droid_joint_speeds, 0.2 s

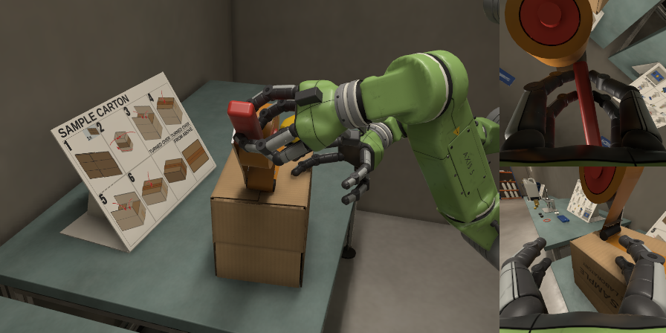R joints -26 -40 44 105 52 -44 61, 454 98 211, 63 75 -18, 77 -64 4, 109, tips 18 -63 147, 18 62 147, -18 63 147, -18 -62 147. L joints 25 -11 52 109 74 -111 -34, 560 248 363, 87 -28 -40, -1 81 -58, 15, tips 19 14 145, 18 -17 144, -18 -12 144, -18 19 147. Torso joints 660. Base. Camera 452 887 651, 15 -87 -47, -99 -17 -1

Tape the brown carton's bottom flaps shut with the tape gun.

[0.00, 0.00, 0.00, 0.00, 0.00, 0.00, 0.00, 0.13, 0.000, 0.000, 0.000, 0.000, 0.000, 0.000, 0.000, 0.000, 0.000, 0.000, 0.000, 0.000, 0.41, 0.03, -0.11, -0.19, 0.41, 0.13, -0.18, 1.00, 0.000, 0.000, 0.000, 0.000, 0.000, 0.000, 0.000, 0.000, 0.000, 0.000, 0.001, -0.005, 0.000, 0.000, 0.000, 0.00]
